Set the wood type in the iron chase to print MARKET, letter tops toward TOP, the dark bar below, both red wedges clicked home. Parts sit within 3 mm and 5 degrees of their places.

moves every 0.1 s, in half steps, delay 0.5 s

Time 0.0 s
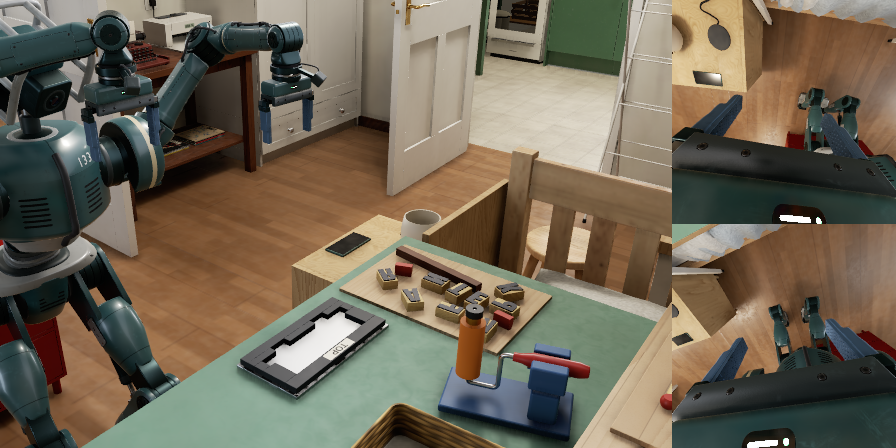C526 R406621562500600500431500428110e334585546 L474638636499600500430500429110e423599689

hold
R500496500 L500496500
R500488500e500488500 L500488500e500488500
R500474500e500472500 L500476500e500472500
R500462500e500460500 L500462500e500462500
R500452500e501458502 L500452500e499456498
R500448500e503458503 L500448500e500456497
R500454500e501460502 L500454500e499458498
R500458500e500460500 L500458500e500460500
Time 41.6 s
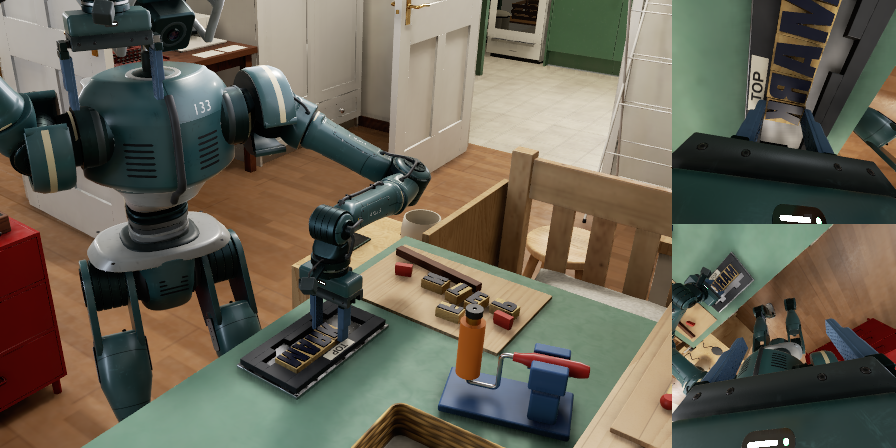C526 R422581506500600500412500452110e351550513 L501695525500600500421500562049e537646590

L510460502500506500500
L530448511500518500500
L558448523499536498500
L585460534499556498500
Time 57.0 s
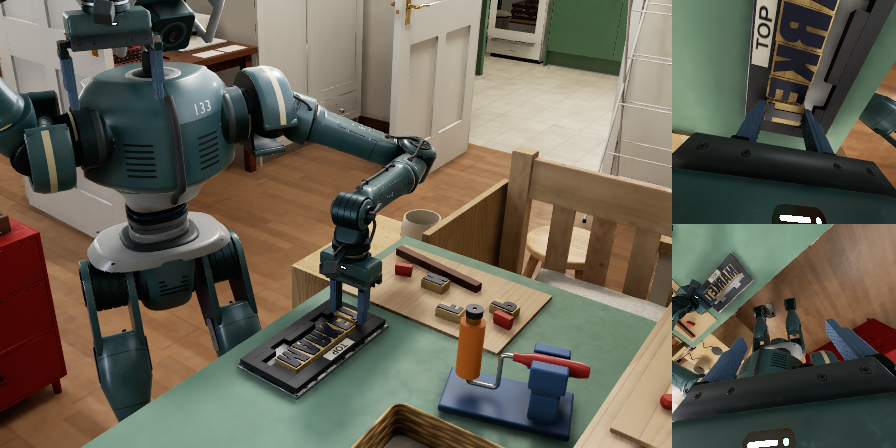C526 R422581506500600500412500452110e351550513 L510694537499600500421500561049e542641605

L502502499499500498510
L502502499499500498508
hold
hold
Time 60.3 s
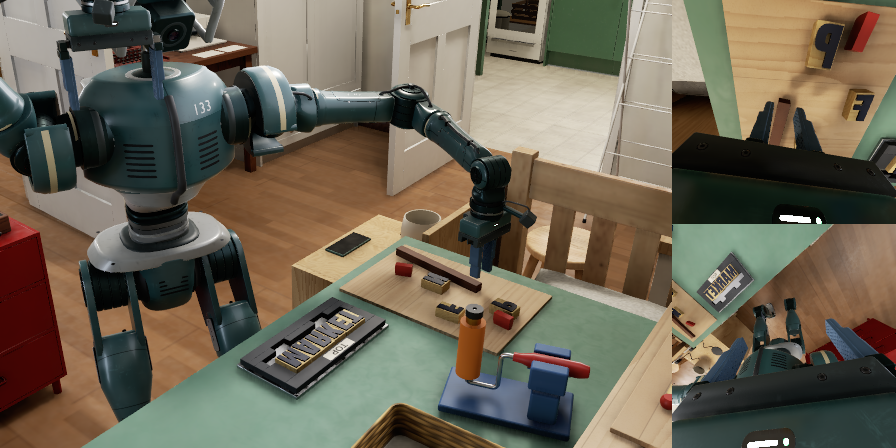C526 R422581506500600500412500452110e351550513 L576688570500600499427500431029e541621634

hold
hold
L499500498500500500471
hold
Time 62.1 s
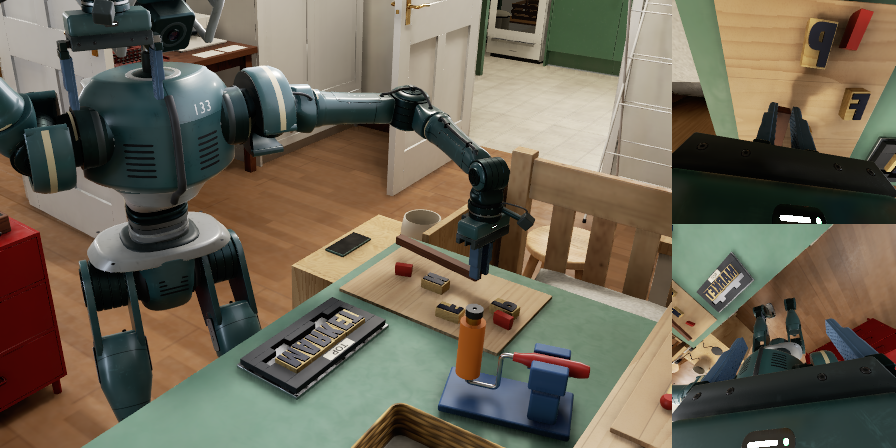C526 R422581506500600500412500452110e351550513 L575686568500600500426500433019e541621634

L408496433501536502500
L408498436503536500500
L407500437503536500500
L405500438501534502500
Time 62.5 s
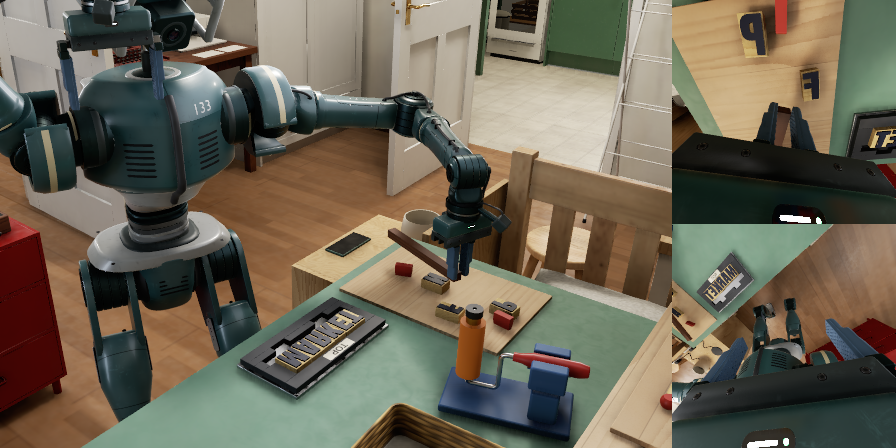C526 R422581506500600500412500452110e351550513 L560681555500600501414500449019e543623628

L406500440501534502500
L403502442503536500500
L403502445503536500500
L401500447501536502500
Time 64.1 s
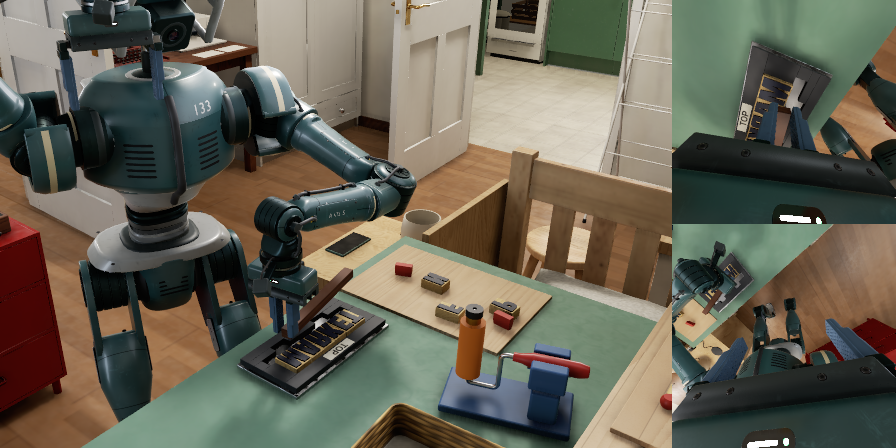C526 R422581506500600500412500452110e351550513 L480683507503600505415500552019e527639562

L500504500
hold
hold
hold
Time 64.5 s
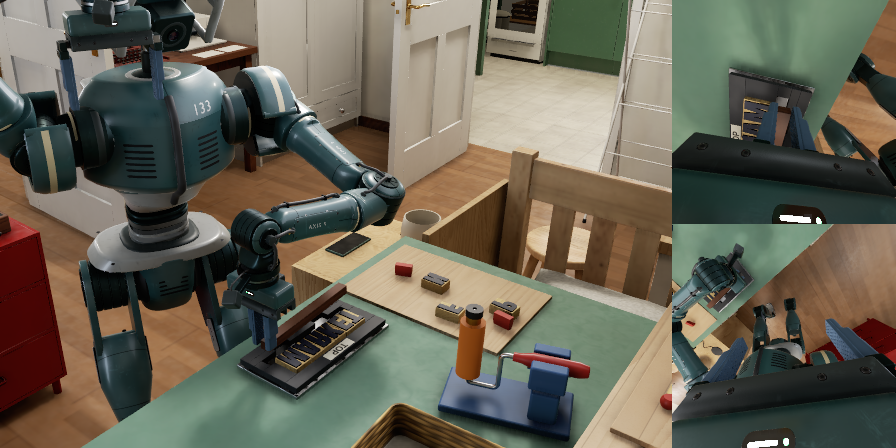C526 R422581506500600500412500452110e351550513 L473687504503600504420500560019e522641557

L503510500502502499500
L503518500
L503522500
L502518499
L502512499
L502506499
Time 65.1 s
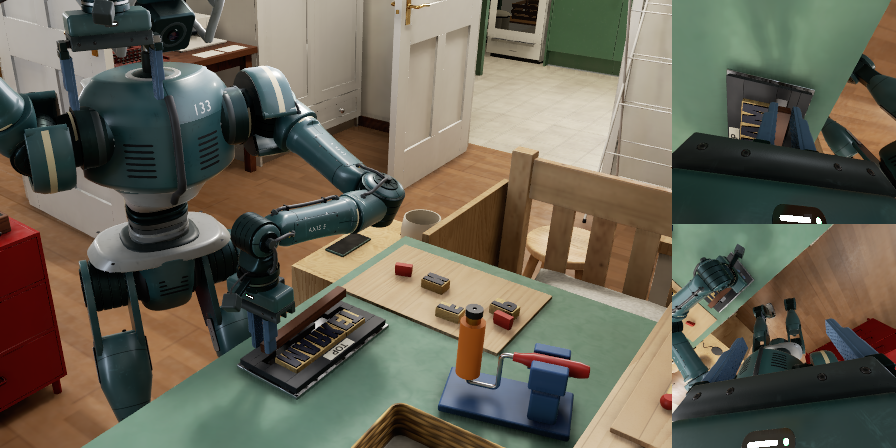C526 R422581506500600500412500452110e351550513 L473688504503600504420500560019e521642557

L502502499
L502502499
L500504497497498500500
L497504497
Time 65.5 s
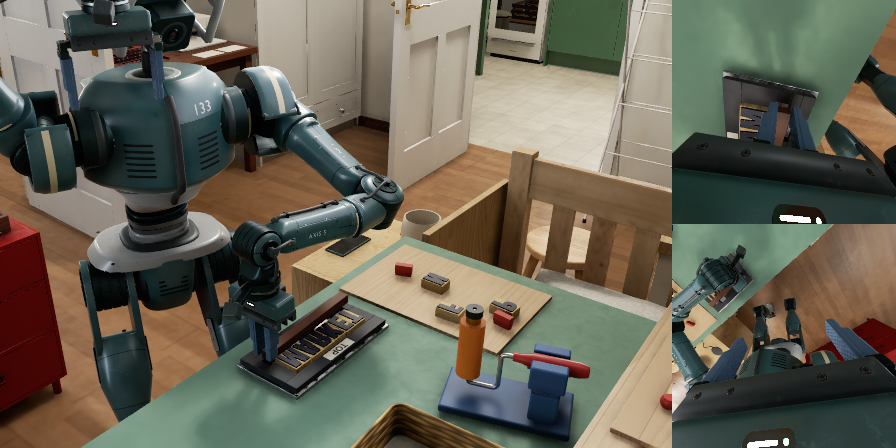C526 R422581506500600500412500452110e351550513 L474692504503600505421500561019e521643557

L499504498497500503500
L499500498495502504500
L500500500495502504500
L500504500
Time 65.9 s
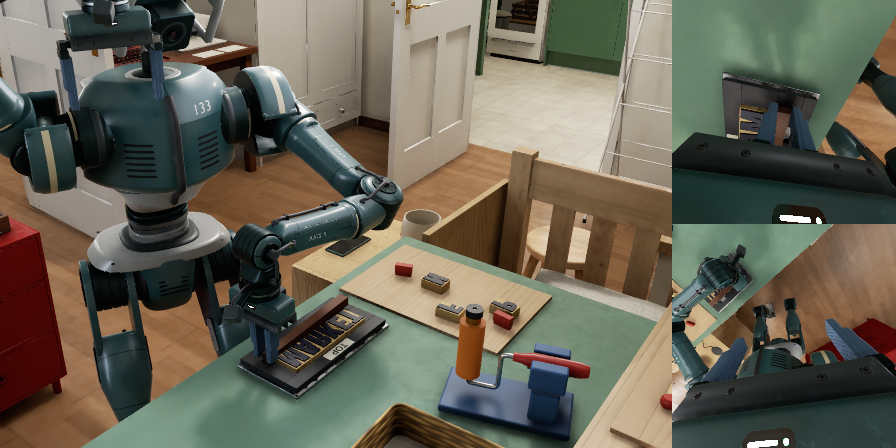C526 R422581506500600500412500452110e351550513 L474693504503600504421500561019e521644557

L500506500
L500508500
L498508501
L498506501498500501500
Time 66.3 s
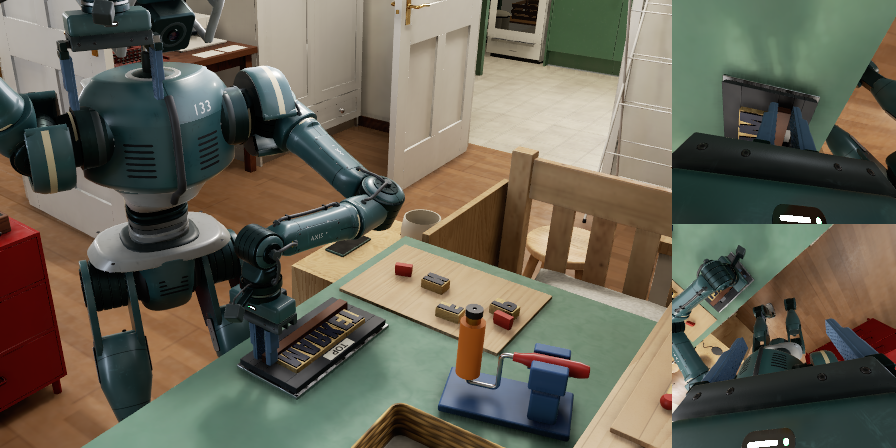C526 R422581506500600500412500452110e351550513 L474693503501600501421501561019e522644558

L500502500
hold
hold
hold
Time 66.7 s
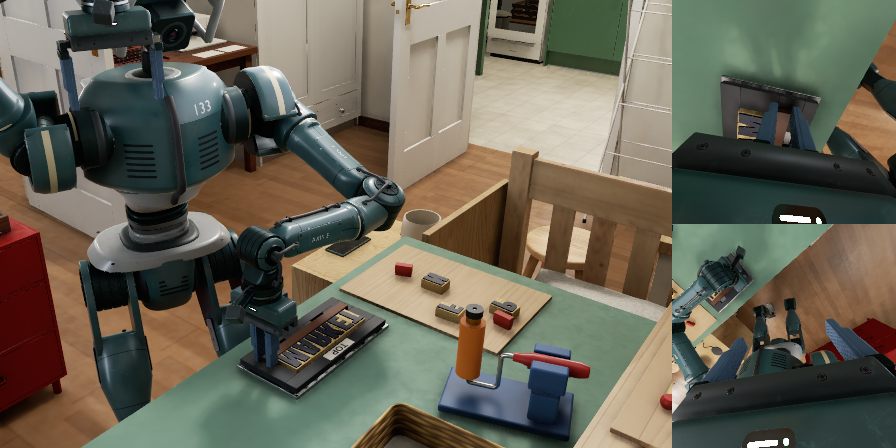C526 R422581506500600500412500452110e351550513 L474695503501600501421500561019e522645559

L500500500500500500510
L499500498500500500508
hold
hold
L500496500
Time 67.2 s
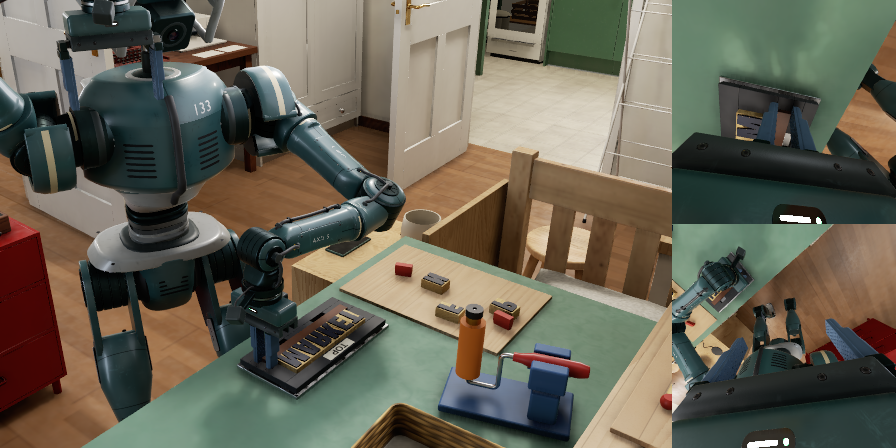C526 R422581506500600500412500452110e351550513 L474695504500600500421500561019e522645560

L501480502
L504462505500502500500
L517450520500508500500
L536446540500518500500
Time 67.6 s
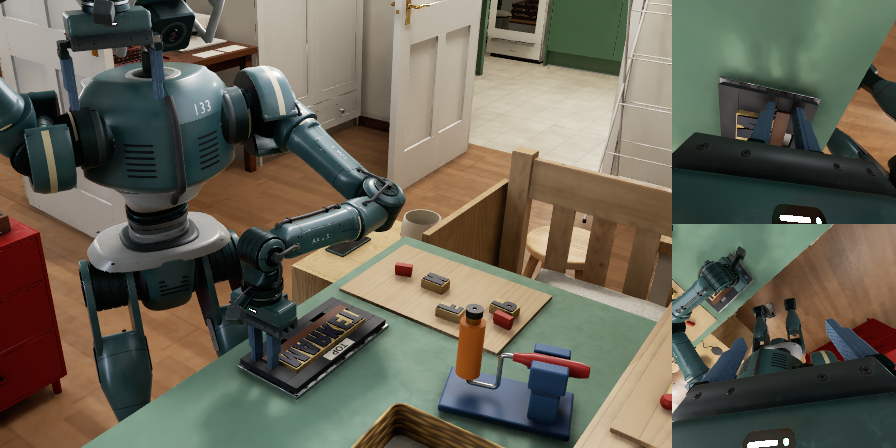C526 R422581506500600500412500452110e351550513 L474695503500600500421500561027e522645560

L555454566500528500500
L569468583502534499500
L576482593502538499500
L578492594502540499496e559470615
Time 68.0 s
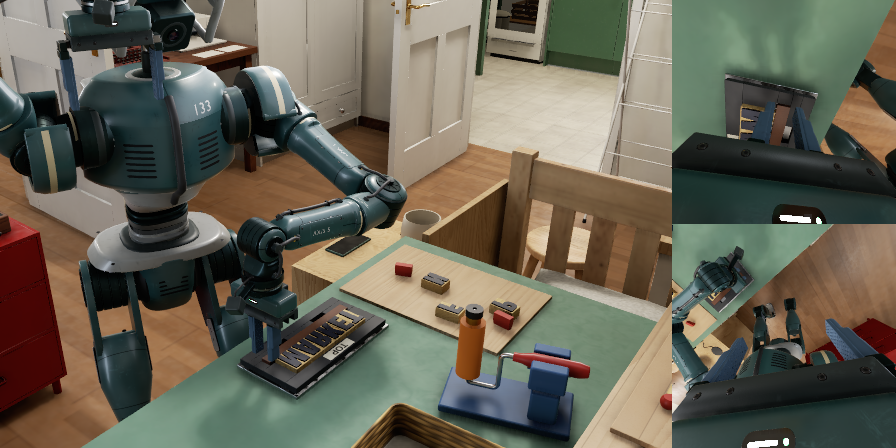C526 R422581506500600500412500452110e351550513 L474691504500600500421500562027e523644559

L578498594502540499500
L579500596502540499500
L579502596500540500500
L578502594500540500500
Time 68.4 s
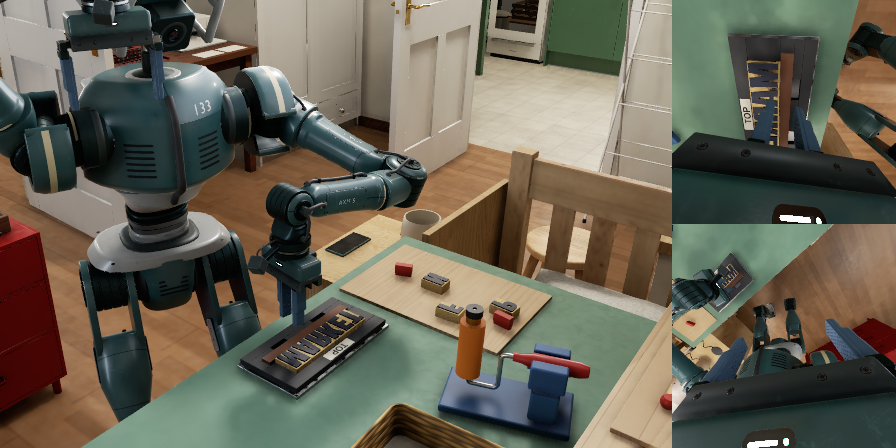C526 R422581506500600500412500452110e351550513 L484681517500600499434501575027e533639572

L578500594502540499500
L578500594502540499500
L579502596502540499500
L579504593502540499500
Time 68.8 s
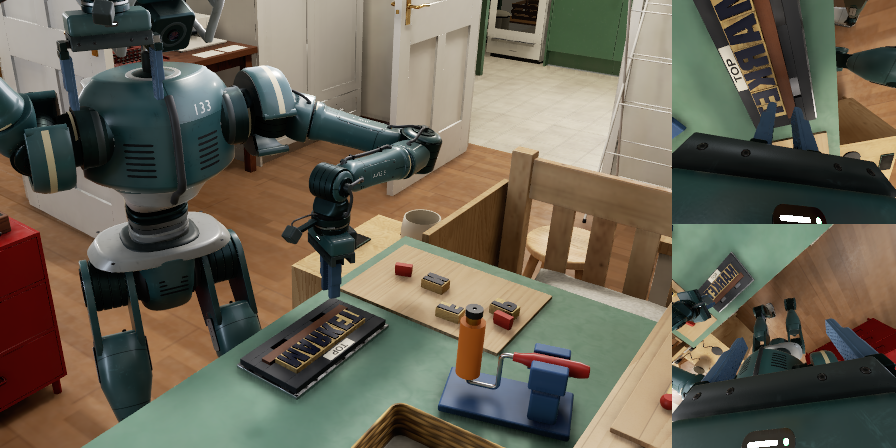C526 R422581506500600500412500452110e351550513 L503680540500600499462501593023e544632598

L575506588502540499500
L569508583502536499500
L557510569502530499500
L545512554502524499500e471474537
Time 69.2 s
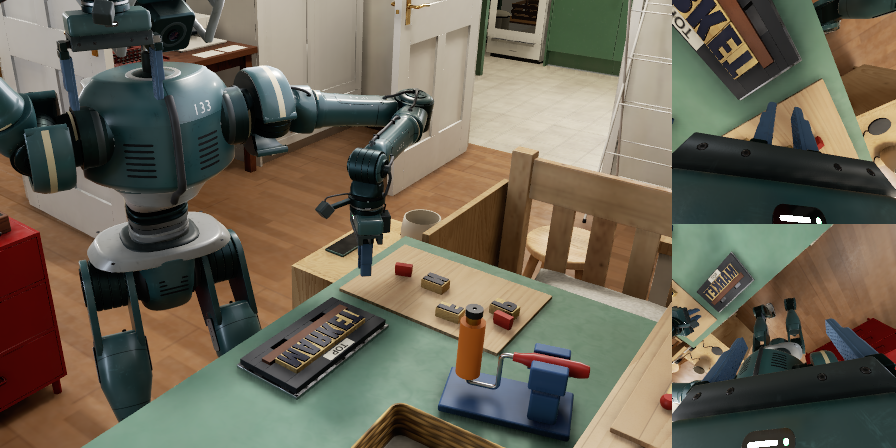C526 R422581506500600500412500452110e351550513 L519680561500600499491501600023e543621628

L528518534502514499500e484492521
L514520517499508498500
L505516506
L501508502
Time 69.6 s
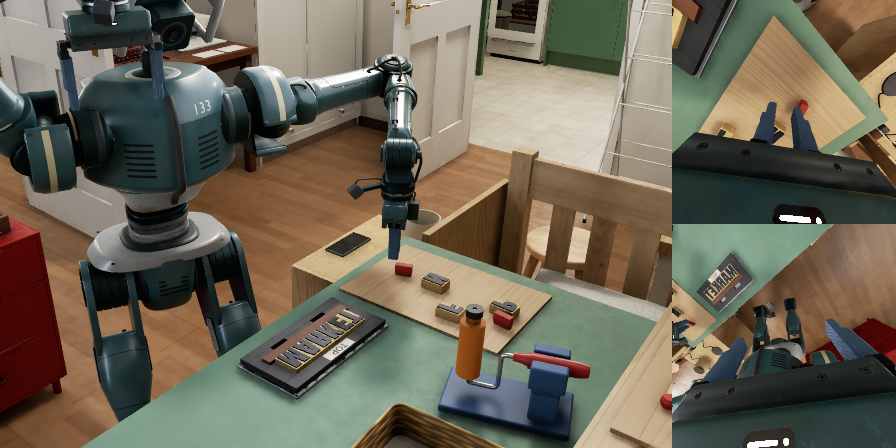C526 R422581506500600500412500452110e351550513 L533681577500600500515500599023e533608650

hold
hold
hold
L497516497500498500500
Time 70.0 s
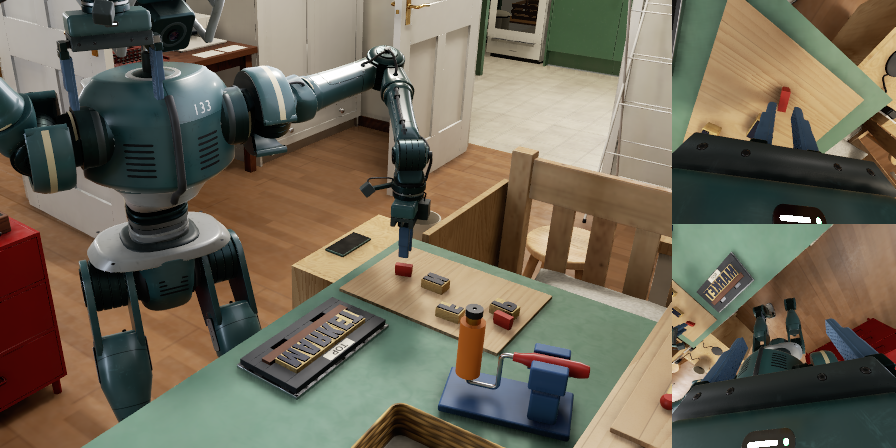C526 R422581506500600500412500452110e351550513 L539685586500600499528501596023e529605655

L496530495
L499532498
L500526500
L500516500
L500508500
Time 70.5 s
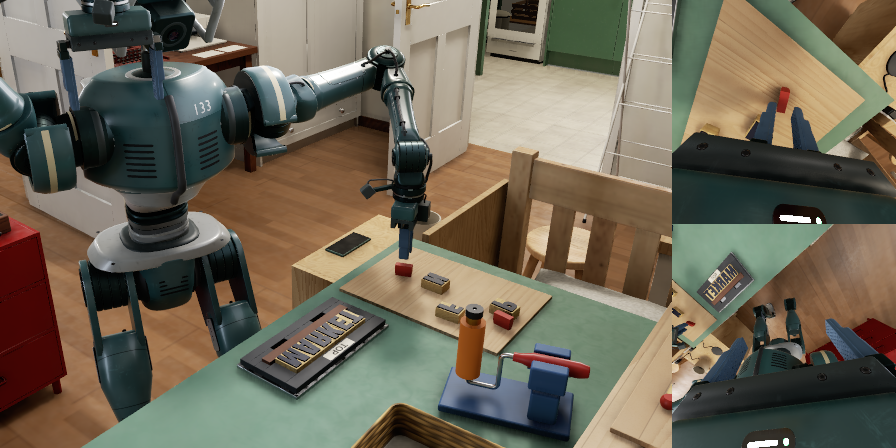C526 R422581506500600500412500452110e351550513 L539686586500600499528500596023e529605655

hold
L500500500
hold
hold
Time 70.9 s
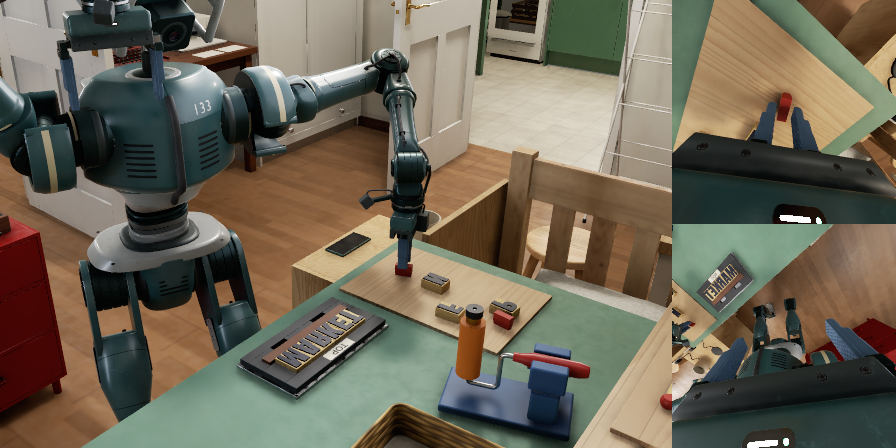C526 R422581506500600500412500452110e351550513 L539692585500600500527500596023e531606653

L500500500501500502477
hold
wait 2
L500488500
L500470500
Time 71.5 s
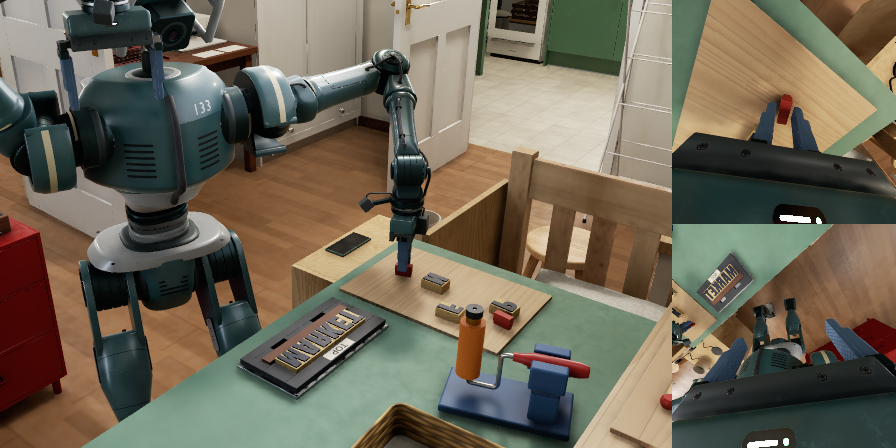C526 R422581506500600500412500452110e351550513 L539693585500600500527500596023e531606652

L494454492499496498500
L481446477500488500500
L462450454500476500500
L440462428500466500500
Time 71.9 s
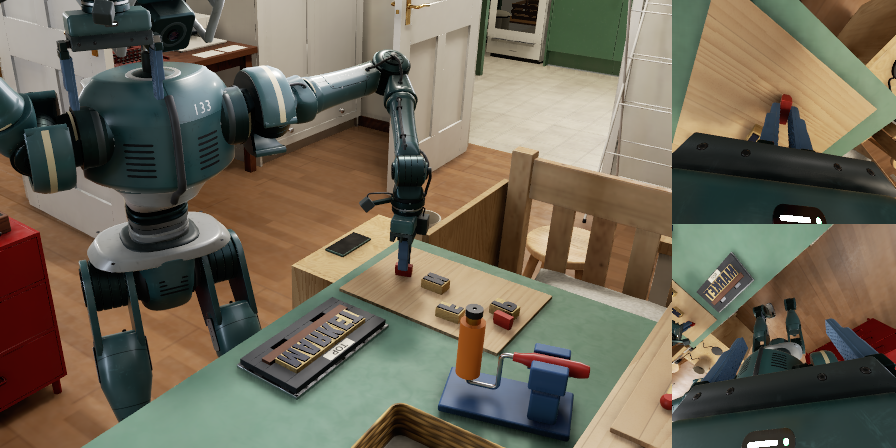C526 R422581506500600500412500452110e351550513 L539693585500600500527500596013e531606652

L426476413501458502500
L419486406500454503500
L417492405498452501500
L417496405498452501500e534564368
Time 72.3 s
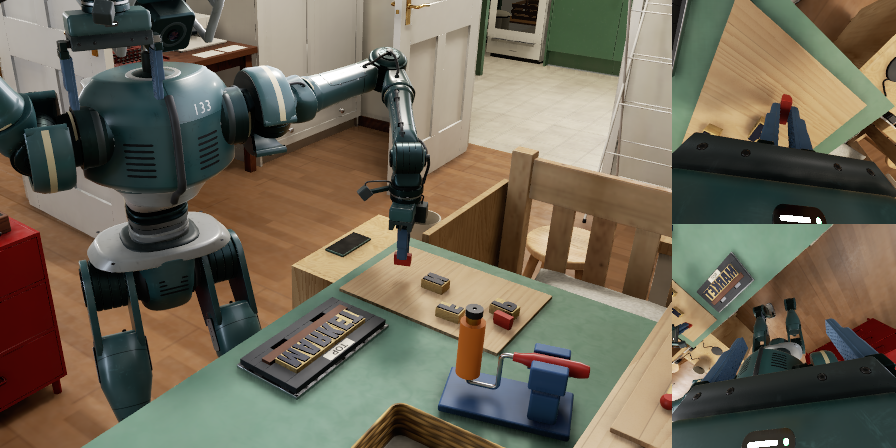C526 R422581506500600500412500452110e351550513 L537684583500600500523500597013e530605654

L415500407498452501500e519556357
L414500408498452501500e505550356
L412502409500452503500e490546356
L412502409500452503500
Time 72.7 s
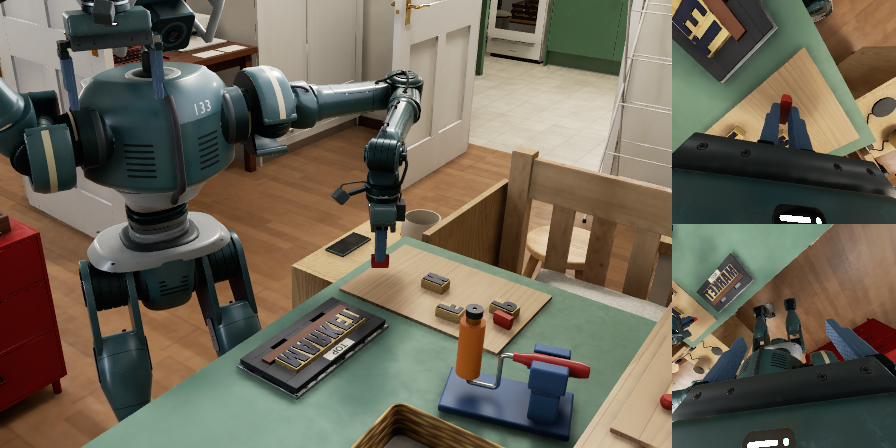C526 R422581506500600500412500452110e351550513 L523678566500600500494500600013e540616638

L415506412498452501500
L418512417498456501500
L430520431498462501500
L443526446500470500500
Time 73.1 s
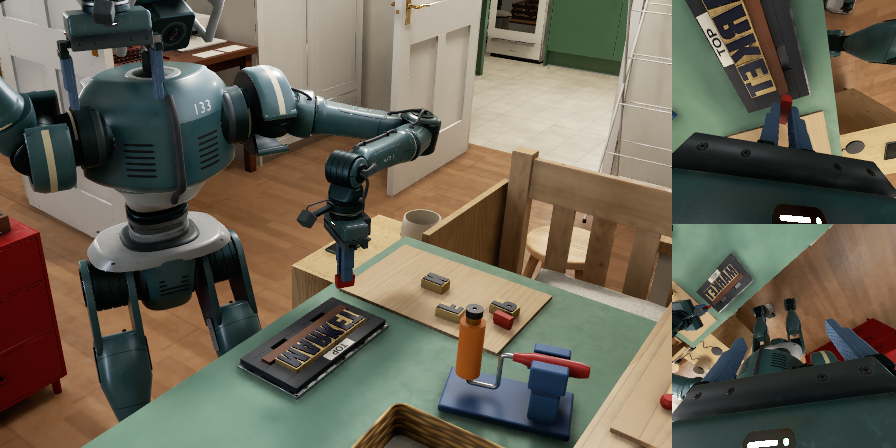C526 R422581506500600500412500452110e351550513 L505678545500600500460500592013e545629608

L462530464500480500500
L482530481498490501500
L493524495
L499514498
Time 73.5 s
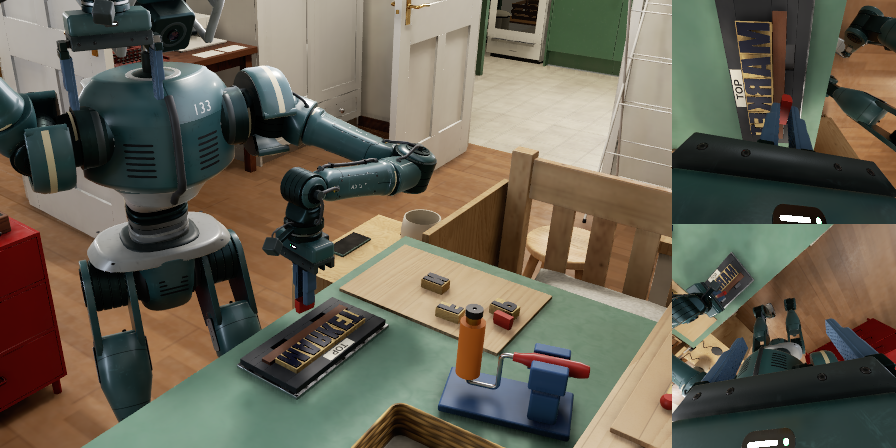C526 R422581506500600500412500452110e351550513 L488679526500600500431500573013e538637579

hold
hold
hold
L501506502
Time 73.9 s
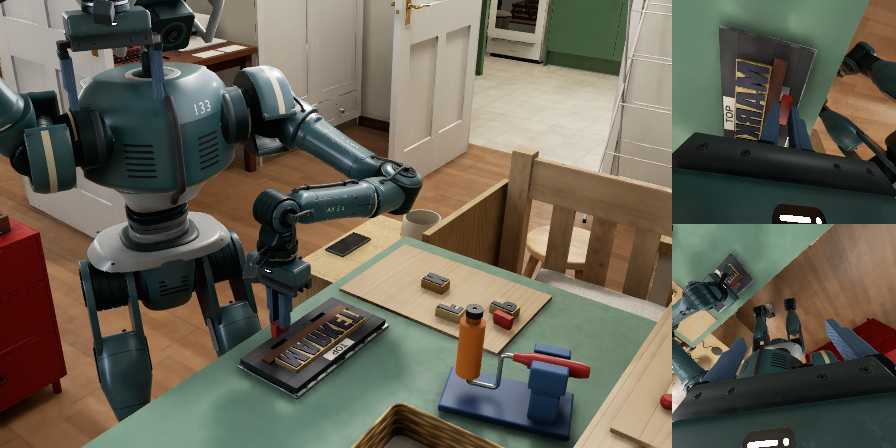C526 R422581506500600500412500452110e351550513 L479686517501600500421500561013e531642569

L501512502
L501514502
L500512500
L500512500
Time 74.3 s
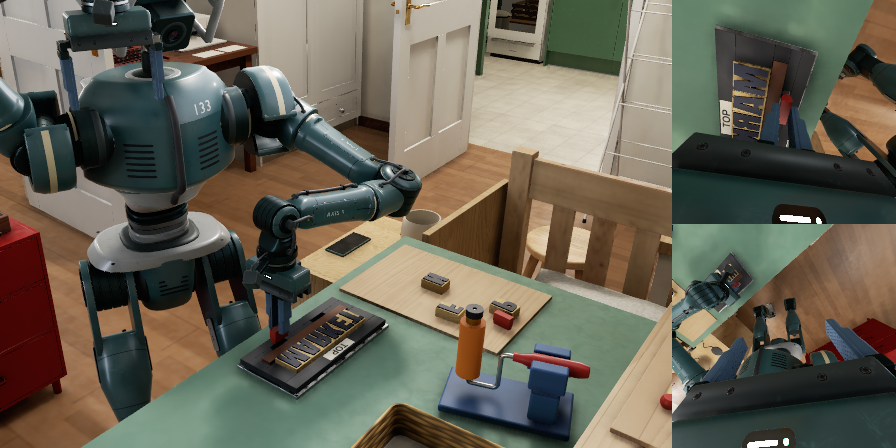C526 R422581506500600500412500452110e351550513 L479687517500600500421500561013e531643570

L498514501
L500514500
L500512500
L500508500
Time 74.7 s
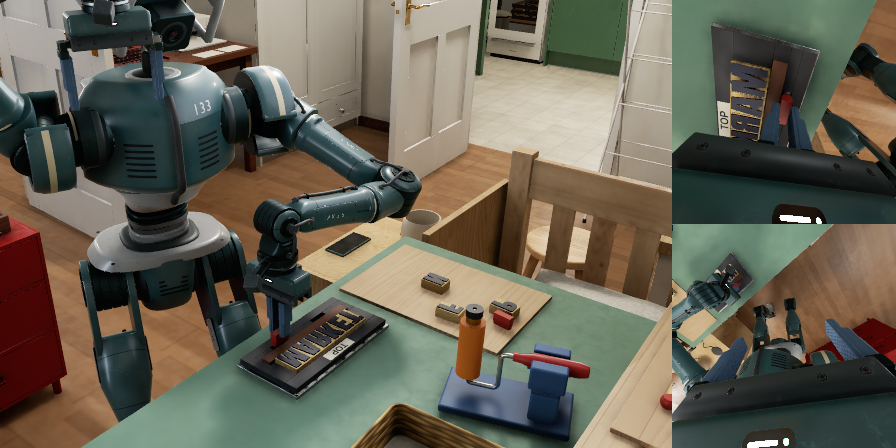C526 R422581506500600500412500452110e351550513 L479690517500600500421500561013e531643570

hold
hold
L501508502
L501516502
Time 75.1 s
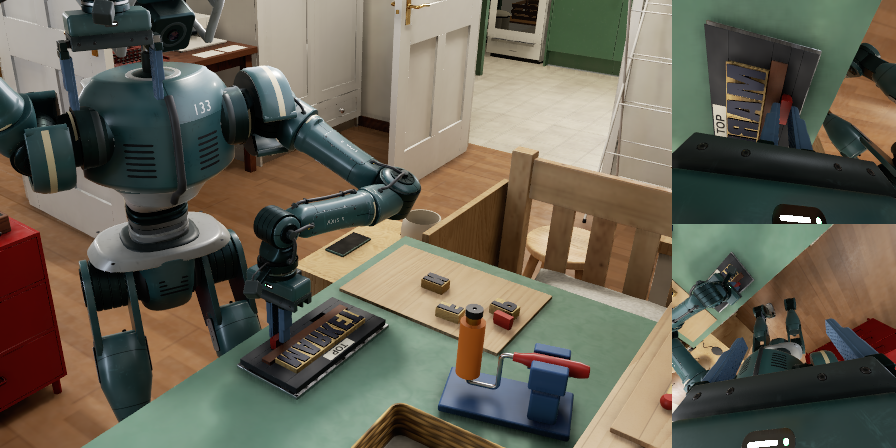C526 R422581506500600500412500452110e351550513 L479693517500600500421500561013e530645571

L501522502
L500526503
L500528503
L500530503
hold
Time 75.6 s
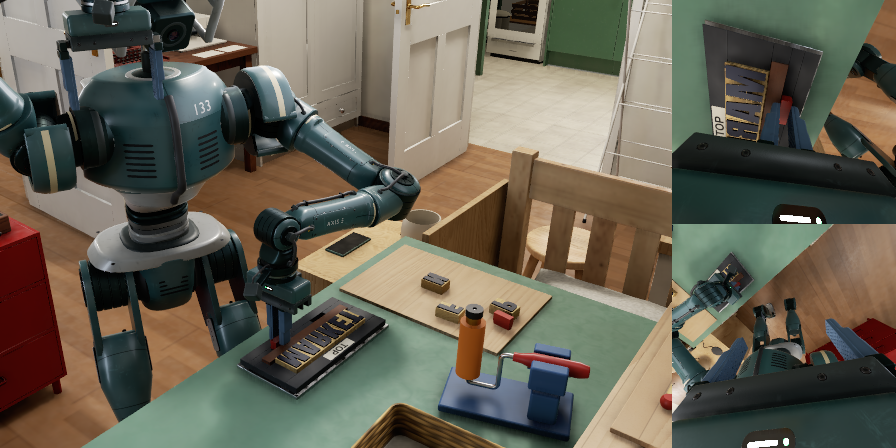C526 R422581506500600500412500452110e351550513 L479694517500600499421501561013e530645571

hold
L500518503
L500508503
L500504503
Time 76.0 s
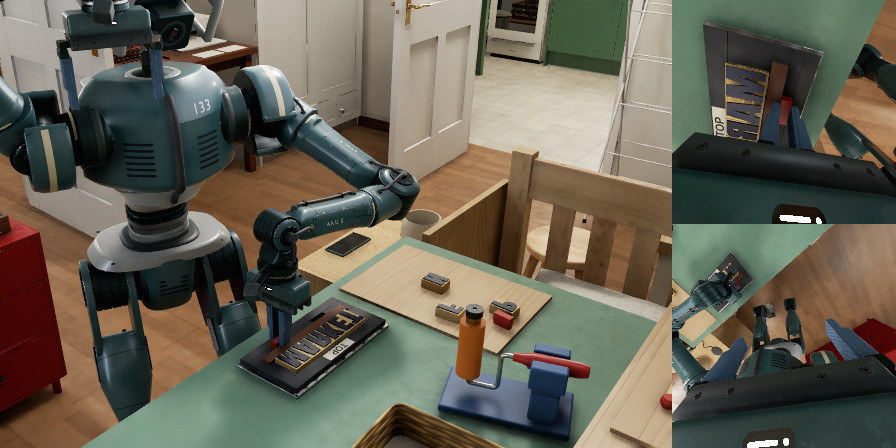C526 R422581507500600500412500452110e351550513 L479694517500600499421501561013e530645571

L500502503503500500510
L500500503503500500508
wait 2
L500496500
L502482499
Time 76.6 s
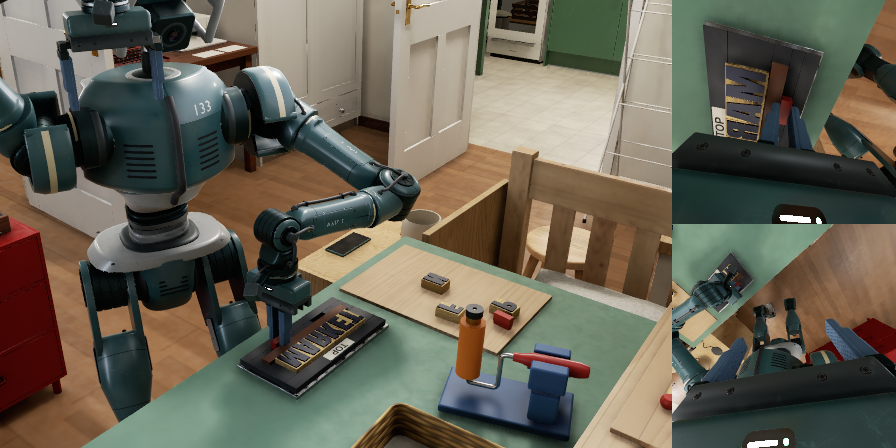C526 R422581506500600500412500452110e351551513 L479694517500600499421501561013e530645571

L506464501500498500500
L529454504500488500500e520470512
L556452511500478500500
L586462517500466500500
